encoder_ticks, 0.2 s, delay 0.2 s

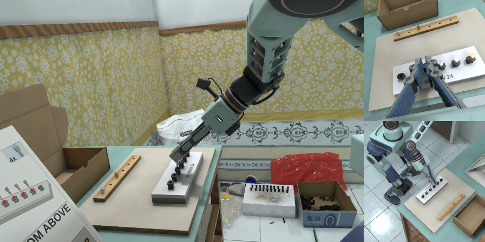R joints 143 -61 101 144 134 69 69, 480 -196 95, 73 -19 -66, -26 -97 -1, 9. Torso joints 282. Base. Camera 456 513 396, 1 -96 -29, -99 2 -11
3671,1354,3198,3688,3574,2830,2837,9,282,0,0,2048

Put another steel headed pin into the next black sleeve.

3682,1339,3223,3688,3600,2837,2826,0,282,0,0,2048
